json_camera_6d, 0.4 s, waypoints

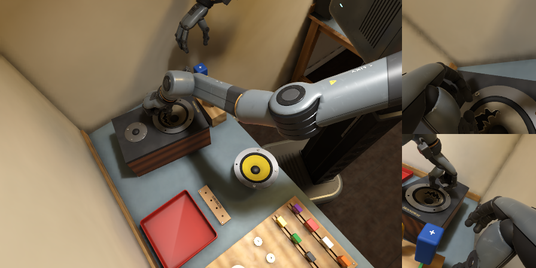R -21 -332 932, 11 68 73, -90 38 -22, 64, tips 17 6 123, 27 87 125, 6 87 125, -16 87 121. L -145 -82 909, 10 48 87, 97 16 -19, 4, tips 17 -32 108, 25 -61 110, 6 -44 74, -13 -40 66. Base. Camera 928, -9 -48 -87
{"right": {"position": [-0.021, -0.332, 0.932], "rotation": [0.426, 0.630, -0.650, -0.899, 0.378, -0.223], "gripper": 0.064, "thumb": [0.017, 0.006, 0.123], "index": [0.027, 0.087, 0.125], "middle": [0.006, 0.087, 0.125], "ring": [-0.016, 0.087, 0.121]}, "left": {"position": [-0.145, -0.082, 0.909], "rotation": [0.233, -0.864, 0.446, 0.968, 0.161, -0.194], "gripper": 0.004, "thumb": [0.017, -0.032, 0.108], "index": [0.025, -0.061, 0.110], "middle": [0.006, -0.044, 0.074], "ring": [-0.013, -0.040, 0.066]}, "base": [0.000, 0.000, 0.000]}

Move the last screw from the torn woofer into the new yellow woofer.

{"right": {"position": [-0.021, -0.332, 0.932], "rotation": [0.426, 0.629, -0.651, -0.899, 0.378, -0.223], "gripper": 0.065, "thumb": [0.017, 0.007, 0.124], "index": [0.027, 0.087, 0.124], "middle": [0.006, 0.088, 0.125], "ring": [-0.016, 0.086, 0.121]}, "left": {"position": [-0.169, -0.094, 0.929], "rotation": [0.259, -0.859, 0.441, 0.962, 0.188, -0.198], "gripper": 0.005, "thumb": [0.017, -0.032, 0.108], "index": [0.025, -0.061, 0.110], "middle": [0.006, -0.044, 0.075], "ring": [-0.013, -0.040, 0.066]}, "base": [0.000, 0.000, 0.000]}
